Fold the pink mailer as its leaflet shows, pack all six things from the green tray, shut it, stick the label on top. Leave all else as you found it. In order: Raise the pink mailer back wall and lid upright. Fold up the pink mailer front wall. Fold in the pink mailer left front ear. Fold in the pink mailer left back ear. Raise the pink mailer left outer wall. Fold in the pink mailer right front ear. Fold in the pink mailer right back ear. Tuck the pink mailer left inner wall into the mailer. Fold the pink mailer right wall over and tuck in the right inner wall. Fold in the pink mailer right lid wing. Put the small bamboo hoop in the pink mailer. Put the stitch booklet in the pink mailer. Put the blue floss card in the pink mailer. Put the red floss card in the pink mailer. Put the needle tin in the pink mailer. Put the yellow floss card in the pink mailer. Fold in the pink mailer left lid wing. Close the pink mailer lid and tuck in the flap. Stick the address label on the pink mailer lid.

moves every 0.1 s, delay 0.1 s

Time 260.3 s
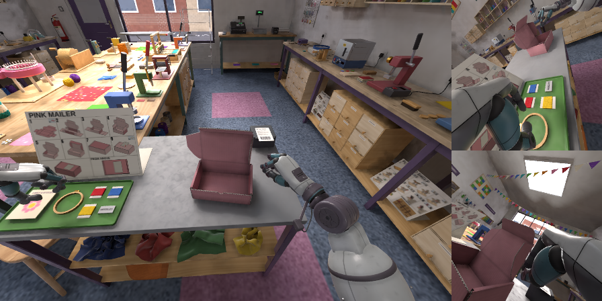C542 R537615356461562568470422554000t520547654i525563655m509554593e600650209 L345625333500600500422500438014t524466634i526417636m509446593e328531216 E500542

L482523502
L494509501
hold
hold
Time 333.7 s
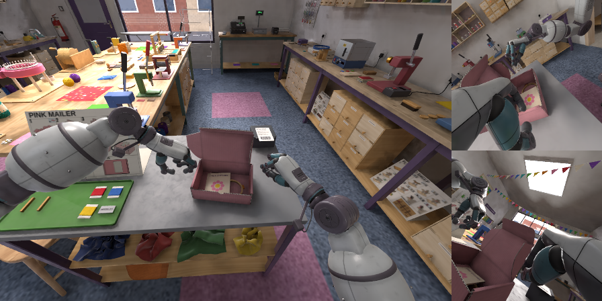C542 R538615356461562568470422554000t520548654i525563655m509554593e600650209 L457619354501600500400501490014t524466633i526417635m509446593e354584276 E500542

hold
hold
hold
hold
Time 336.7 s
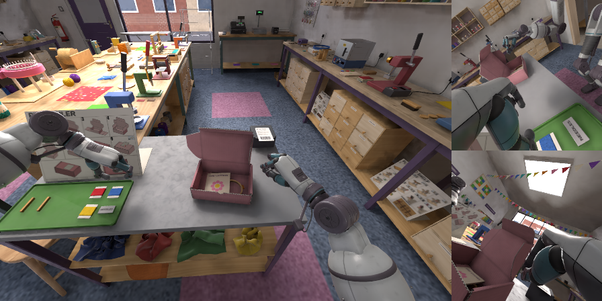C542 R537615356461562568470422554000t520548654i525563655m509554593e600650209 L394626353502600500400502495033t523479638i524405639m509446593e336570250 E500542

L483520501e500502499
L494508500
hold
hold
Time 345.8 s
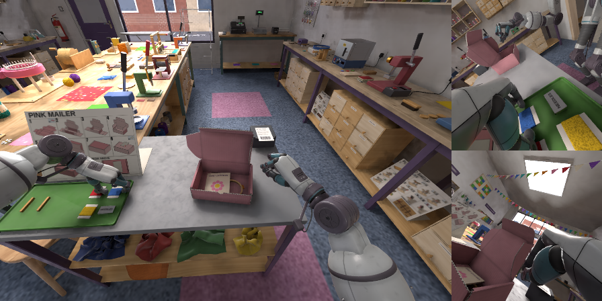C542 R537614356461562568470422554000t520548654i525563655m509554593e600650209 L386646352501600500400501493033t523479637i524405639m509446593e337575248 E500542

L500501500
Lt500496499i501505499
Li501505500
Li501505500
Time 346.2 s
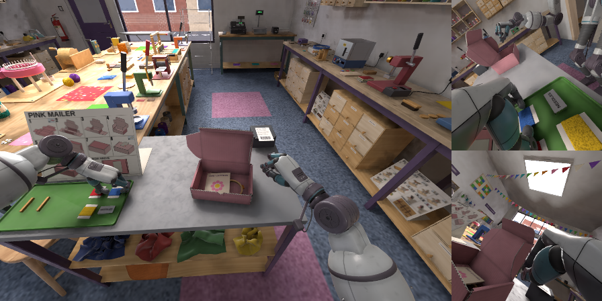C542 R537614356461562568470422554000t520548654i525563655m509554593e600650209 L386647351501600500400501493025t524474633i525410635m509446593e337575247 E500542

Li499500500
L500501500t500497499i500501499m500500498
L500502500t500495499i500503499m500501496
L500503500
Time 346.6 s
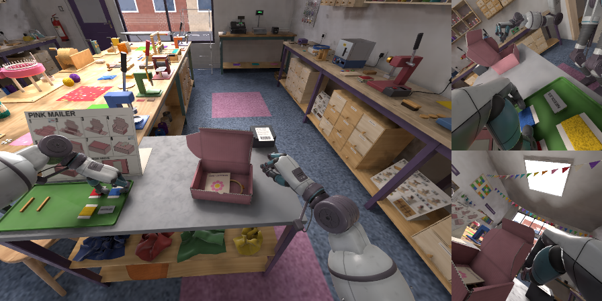C542 R537614356461562568470422554000t520548654i525563655m509554593e600650209 L386647351501600500400501493024t524473633i525412635m509446593e337575247 E500542

L500504500m500500496
Lm500500496
Lm500500496
Lm500500496
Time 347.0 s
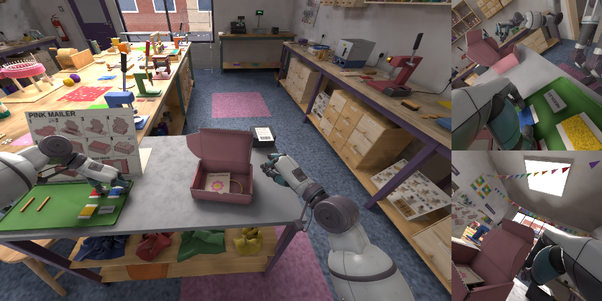C542 R537614356461562568470422554000t520548654i525563655m509554593e600650209 L386647352501600500400501493023t524473633i525411635m509446587e337575248 E500542

hold
Lm500500496
hold
Lm500499497
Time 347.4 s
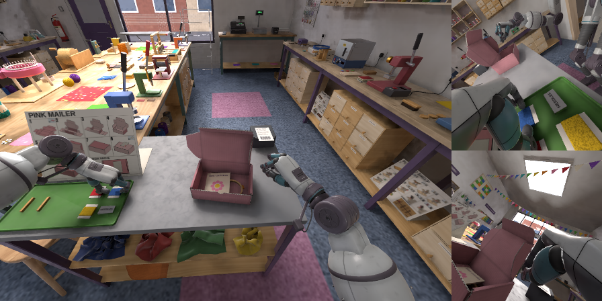C542 R537614356461562568470422554000t520548654i525563655m509554593e600650209 L386647352501600500400501493023t524473633i525411635m509446583e337575248 E500542

hold
L500503500
L500499500m500499498
L500494500
L502486500
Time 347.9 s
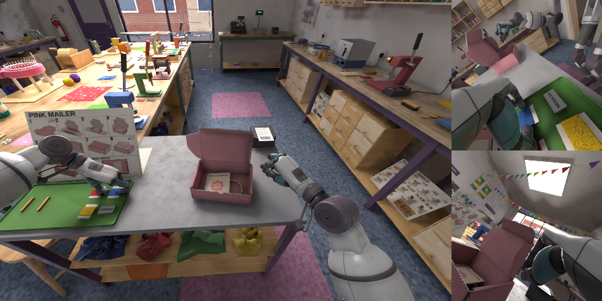C542 R537614356461562568470422554000t520548654i525563655m509554593e600650209 L386647351501600500400501493024t524473633i525411635m509445579e337575248 E500542

L505478499
L511472497
L517468497500499500500
L529470499501496500500
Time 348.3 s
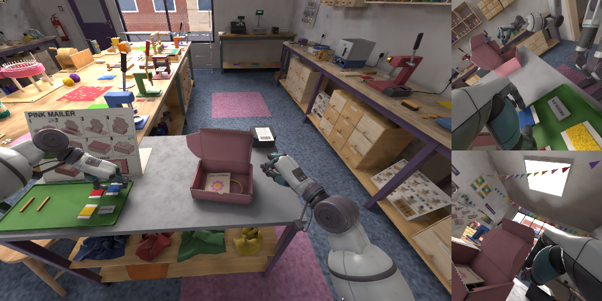C542 R537614356461562568470422554000t520548654i525563655m509554593e600650209 L389639351501600500400501493024t524473633i525412635m509444578e336572247 E500542

L542475502502494499500
L551480503502493499500e502499506
L554481505503492499500
L554481505503491499500
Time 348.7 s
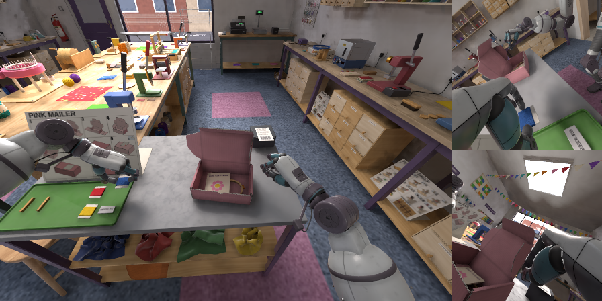C542 R537615356461562568470422554000t520548654i525563655m509554593e600650209 L404628351500600502401501486024t524473633i525412635m509444578e336571248 E500542

L554484504503492499500
L555486504503494499500
L556490504502496499500
L557496504501498499500e516517528
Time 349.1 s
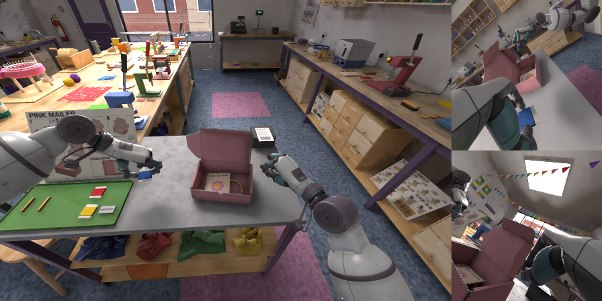C542 R537615356461562568470422554000t520548654i525563655m509554593e600650209 L427621354500600506403502475024t524473633i525412635m509444578e339574255 E500542

L557499504
L557501503
L556501503
L556501503
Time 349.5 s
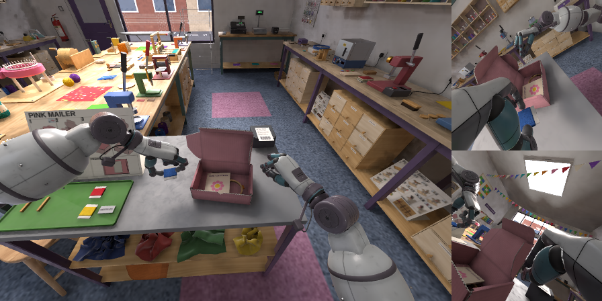C542 R537615356461562568470422554000t520548654i525563655m509554593e600650209 L450620355500600506404502473024t524473633i525412635m509444578e348582268 E500542

L557501502
L557503503
L555506504
L543517507e528516522
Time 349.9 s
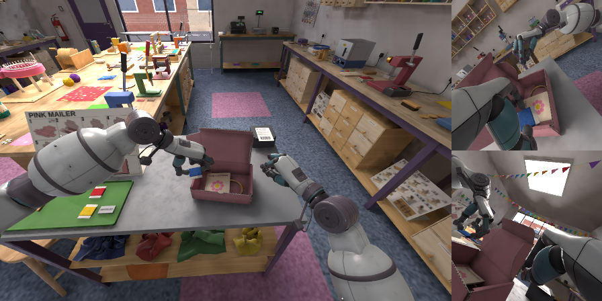C542 R537615356461562568470422554000t520548654i525563655m509554593e600650209 L474621356501600506404502473024t524473633i525412635m509444578e361591282 E500542

L528528508
L515537509
L509540510
L505535508
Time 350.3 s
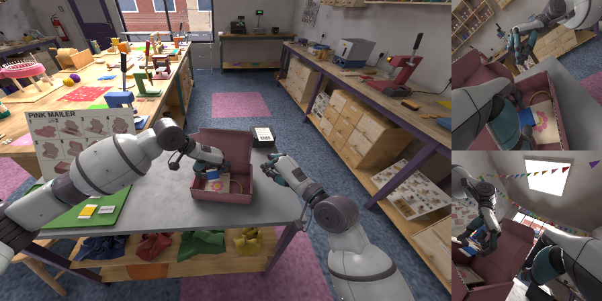C542 R537615356461562568470422554000t520548654i525563655m509554593e600650209 L487631360500600506404502473024t524473633i525412635m509444578e371598288 E500542

L503528505
L501520503
L500516500
L500510499
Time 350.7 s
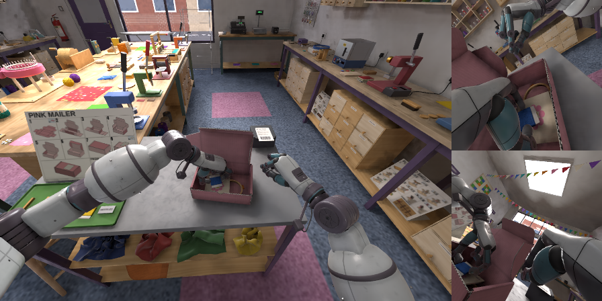C542 R537615356461562568470422554000t520548654i525563655m509554593e600650209 L489643362501600506404502473024t524473633i525412635m509444578e374603287 E500542

hold
hold
hold
hold
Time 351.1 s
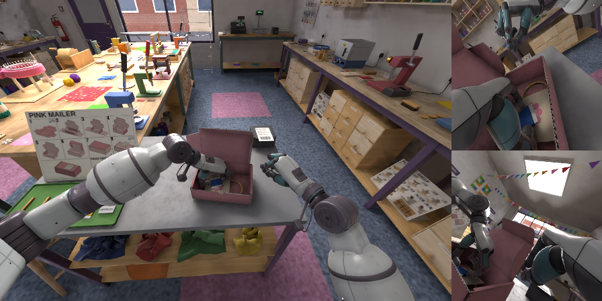C542 R537615356461562568470422554000t520548654i525563655m509554593e600650209 L489645362501600507404503473024t524473634i525412635m509444578e374604287 E500542

hold
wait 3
L499502500
L500500500500500500500
hold
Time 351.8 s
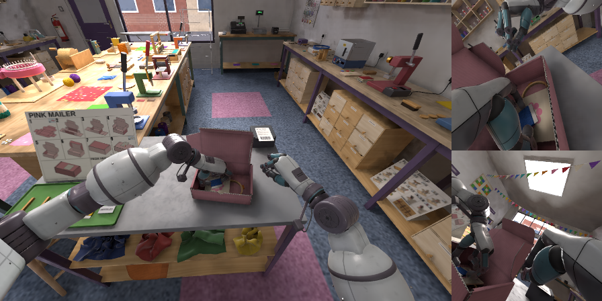C542 R537615356461562568470422554000t520548654i525563655m509554593e600650209 L489645362501600507404503473024t524473634i525412635m509444578e374604286 E500542

hold
hold
hold
L500500500
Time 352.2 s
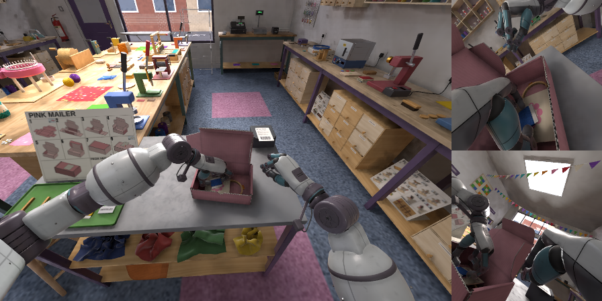C542 R537615356461562568470422554000t520548654i525563655m509554593e600650209 L489645362501600507404503473024t524473634i525412635m509444578e374604286 E500542

hold
hold
hold
Lt500497499i500503500
Lt500499500i500501500
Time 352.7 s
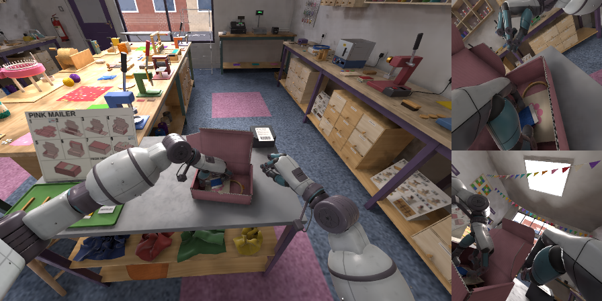C542 R537615356461562568470422554000t520548654i525563655m509554593e600650209 L489645362501600507404503473024t524473634i525412635m509444578e374604286 E500542

Lt500501500i500499500
hold
Lt500502500i500498500
Li500498500
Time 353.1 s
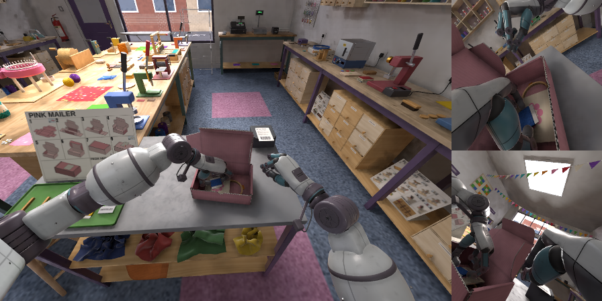C542 R537615356461562568470422554000t520548654i525563655m509554593e600650209 L489645362501600507404503473025t524474634i525411635m509444578e374604286 E500542

Lt500504502i499496502m500500501
Lt498504504i498495505m500501507
hold
Lt500502503i499496505m500500507
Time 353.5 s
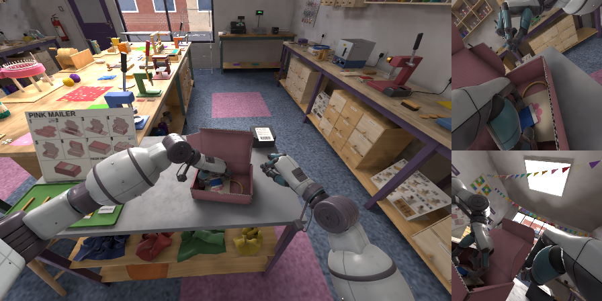C542 R537615356461562568470422554000t520548654i525563655m509554593e600650209 L489645362501600507404503473031t523477636i524408637m509445580e374604286 E500542

Li499495504m500500507
Lm500500507
L500501500i499495502
L499492499i499495502
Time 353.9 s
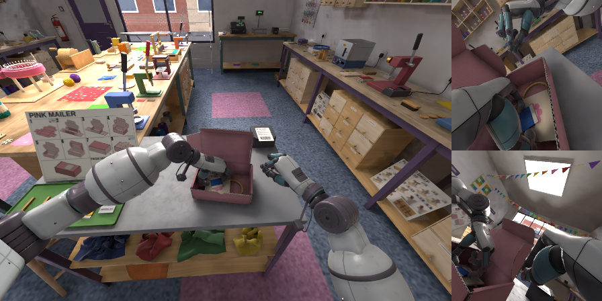C542 R537615356461562568470422554000t520548654i525563655m509554593e600650209 L489644363502600507404504473033t523480639i523406640m509445590e374603287 E500542

L498479496i499495501
L496461492i500499500m500500501
L491451488i501502499
L480452487i501503499
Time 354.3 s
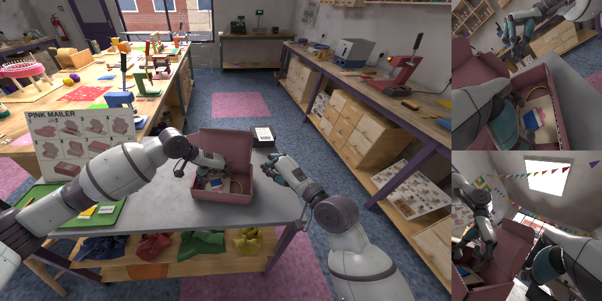C542 R537615356461562568470422554000t520548654i525563655m509554593e600650208 L488636360502600507404503473036t523479639i523401642m509445592e372600287 E500542

L468462490i500502499
L454479494
L446492497
L442499498e465479467
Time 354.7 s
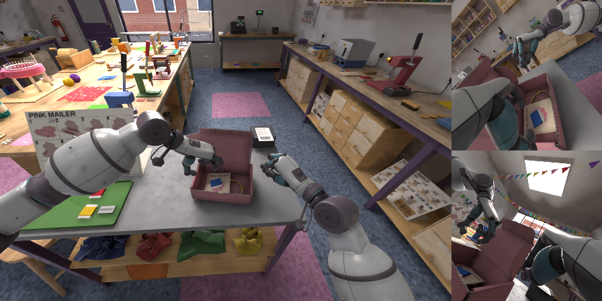C542 R537615356461562568470422554000t520548654i525563655m509554593e600650209 L476620356501600508404503473034t523479639i523404641m509445593e362592283 E500542

L442500498
L442500498499501501500
L442502498498503501500
L443503498498504501500
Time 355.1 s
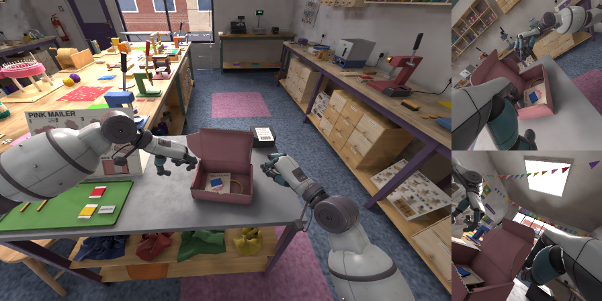C542 R537614356461562568470422554000t520548654i525563655m509554593e600650209 L453619355501600507404503474034t523479639i523404641m509445593e349583269 E500542

L443504497498504501500
L443504497498504501500
L442504497498504501500e485481477
L443504497498504501500e487481480
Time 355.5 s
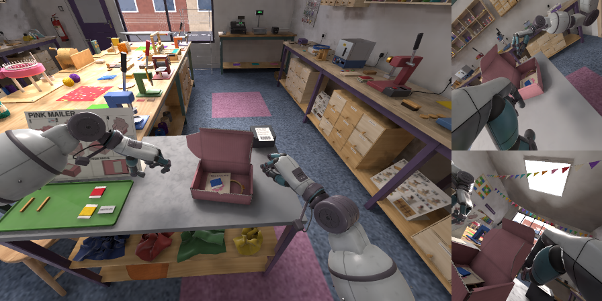C542 R537615356461562568470422554000t520548654i525563655m509554593e600650209 L429620354501600505402502479034t523479639i523404641m509445593e341576257 E500542

L443504497498505501500e489483482
L444504497498505501500
L443504497498504501500
L443504497498504501500
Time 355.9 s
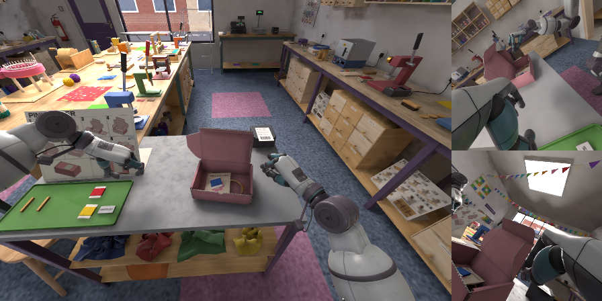C542 R537614356461562568470422554000t520548654i525563655m509554593e600650209 L405622352501600503401501486034t523479639i523404641m509445593e336569249 E500542

L444505497498504501500
L446509498498504501500
L450516499498503501500
L459526501499502501500e501503501
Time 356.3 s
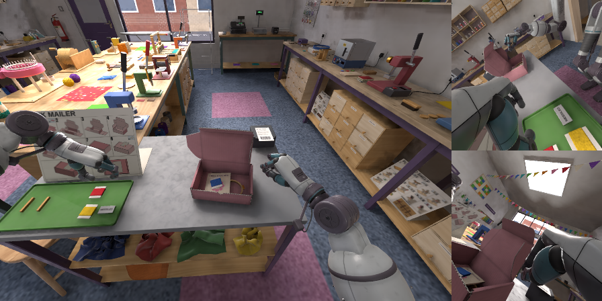C542 R537614356461562568470422554000t520548654i525563655m509554593e600650209 L382624351501600501400501492034t523479639i523404641m509445593e334566244 E500542

L470530502e502505503
L485520502
hold
hold
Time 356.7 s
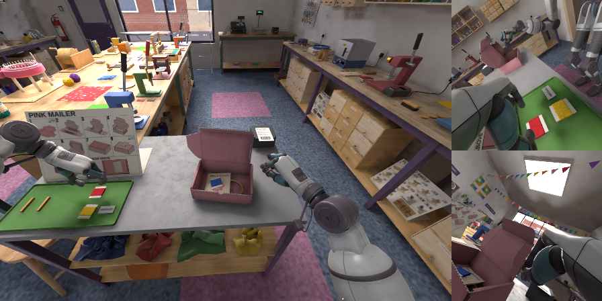C542 R538615356461562568470422554000t520548654i525563655m509554593e600650209 L369634351501600500400501494034t523479639i523404641m509445593e335568245 E500542

hold
hold
hold
hold
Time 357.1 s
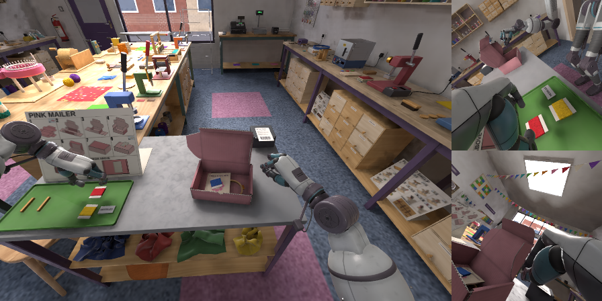C542 R537615356461562568470422554000t520548654i525563655m509554593e600650209 L369634351500600500400500493034t523479639i523404641m509445593e334568245 E500542

L500511500500501500500t500499499i500501499
L499521500
L499525500500502500500
L499520501
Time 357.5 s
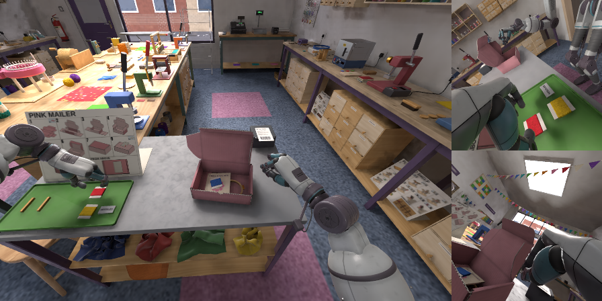C542 R537615356461562568470422554000t520548654i525563655m509554593e600650209 L369638351500600500400500494033t523479638i523405640m509445593e335570245 E500542

L500517500
L500513500
L500509500
L500507500
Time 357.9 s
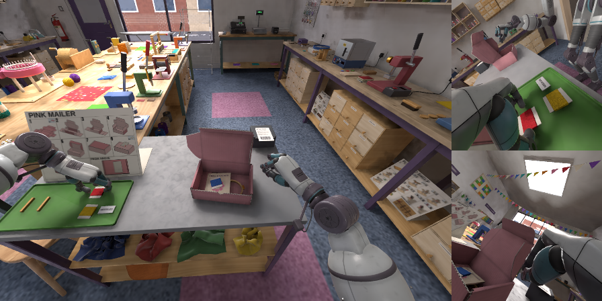C542 R537615356461562568470422554000t520548654i525563655m509554593e600650209 L368645351500600500400500496033t523478638i523405640m509445593e336573246 E500542

hold
hold
L500503500t500500499i500501498
Lt501496496i501504496
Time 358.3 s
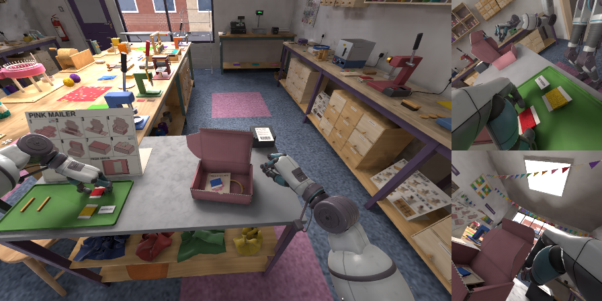C542 R537615356461562568470422554000t520548654i525563655m509554593e600650209 L368646352500600500400500496033t523478638i523405639m509445593e336573247 E500542

Lt501496496i501505496
Lt501496497i501504498
Li500503500
Lt500498500i501505500
